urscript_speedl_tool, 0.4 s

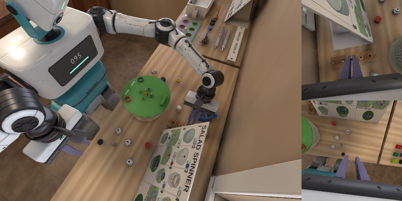R -226 482 115, 0 100 0, -45 0 -89, 25. L 181 675 265, -15 94 -31, -89 0 45, 6. Base. Camera 745, -1 86 51, 100 1 0

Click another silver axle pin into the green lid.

speedl(in_tool([0.000, 0.000, 0.000, 0.00, 0.00, 0.00]), a=5) # right
rq_move(205) # right
speedl(in_tool([0.071, 0.082, -0.186, 0.00, 0.00, 0.00]), a=5) # left
rq_move(255) # left
set_base([0.000, 0.000, 0.000])
